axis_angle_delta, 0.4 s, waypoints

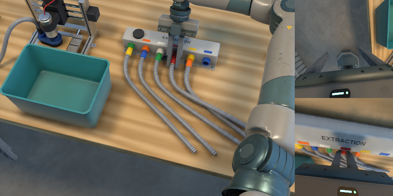R 411 -615 30, -5 49 -87, -100 -9 0, 19. L 634 -1 271, 0 0 -100, 0 -100 0, 128. Camera 181 61 1031, 23 -44 -87, -93 -36 -6

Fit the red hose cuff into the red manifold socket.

right position: -0.1 0.3 0.0; rotation: 0.90 0.37 0.22 0.2; gripper: 4.2
left position: 0.0 0.1 0.0; rotation: -0.75 -0.61 -0.27 0.1
